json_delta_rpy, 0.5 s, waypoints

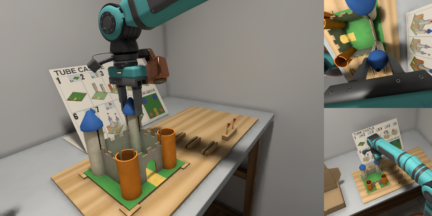R 650 36 149, 0 0 -100, 99 -13 -1, 50. Camera 292 397 313, 54 -78 -32, -83 -55 -7

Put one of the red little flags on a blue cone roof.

{"arm": {"position": {"x": 0.0, "y": -0.2, "z": 2.6}, "rotation": {"roll": 0.1, "pitch": 0.0, "yaw": 0.0}, "grip": 0.60}}
